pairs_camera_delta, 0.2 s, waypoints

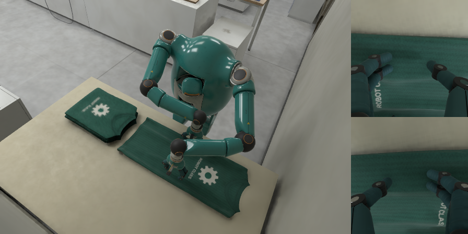R 89 151 1265, -10 63 77, 86 45 -25, 60, tips 0 -39 146, 12 38 147, -12 38 147. L -8 277 1145, -9 64 77, -86 -44 26, 60, tips 0 39 146, 12 -38 147, -12 -38 147. Base. Camera 1098, 9 -64 -76

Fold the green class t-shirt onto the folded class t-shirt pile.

R: position x=+3 y=+2 z=+1 rotation rx=-0.3 ry=+0.4 rz=+0.4 grip=+1 thumb thumb_x=+0 thumb_y=+0 thumb_z=-1 index index_x=+0 index_y=+0 index_z=+0 middle middle_x=+0 middle_y=+0 middle_z=+0 | L: position x=-2 y=+0 z=+2 rotation rx=+0.0 ry=+0.4 rz=+0.6 grip=+1 thumb thumb_x=+0 thumb_y=+0 thumb_z=+0 index index_x=+0 index_y=-1 index_z=+0 middle middle_x=+0 middle_y=-1 middle_z=+0
